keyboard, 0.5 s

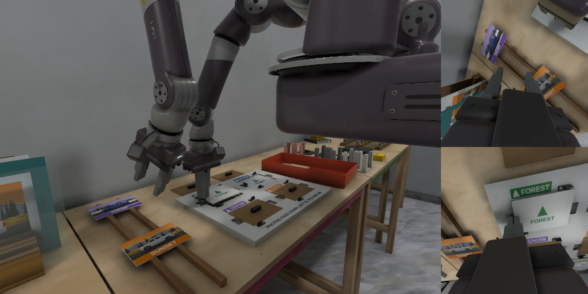R -56 255 611, -1 100 2, 72 -1 69, 1. L -165 179 500, -39 86 33, 80 49 -35, 48. Base. Camera 300, -1 20 98, 100 3 0

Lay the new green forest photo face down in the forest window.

R> f11 s3 l1 x1 L> a51 f36 w28 k12 l16
